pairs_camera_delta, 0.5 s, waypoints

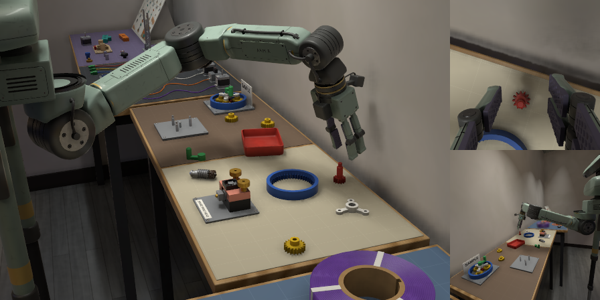R 269 -12 1281, 32 78 54, 57 30 -77, 48. Base. Camera 592, -4 -92 -39

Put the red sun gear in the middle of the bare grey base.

position x=-8 y=+41 z=+18 rotation rx=+0.1 ry=-3.6 rz=-1.4 grip=-22 | base forward=-1 left=+0 turn_left=+0.0
